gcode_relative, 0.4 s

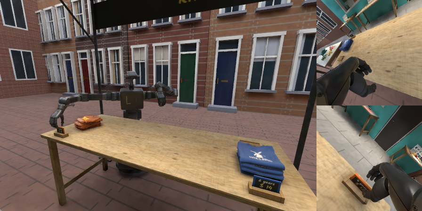R 566 -650 98, 2 1 -100, 91 -41 1, 37, tips 15 21 125, 21 73 125, 4 73 126, -12 73 121, -27 75 109. L 461 271 212, 0 0 -100, -100 -6 0, 37, tips 15 -21 124, 21 -72 125, 4 -73 125, -13 -73 122, -27 -75 110. Base. Camera 1907 -73 545, -95 21 -22, 22 98 0

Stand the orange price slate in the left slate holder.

T1 G91 G1 X-12.2 Y8.2 Z42.5 A0.0 B0.0 C0.0 S47.1
T1 M100 (thumb) 0.3 -4.6 -0.1
T1 M100 (index) -0.4 4.1 0.0
T1 M100 (middle) 0.0 3.1 0.0
T1 M100 (ring) -0.1 3.6 0.2
T1 M100 (little) 0.0 3.7 0.1
T2 G91 G1 X0.0 Y0.0 Z0.0 A0.0 B0.0 C0.0 S37.1
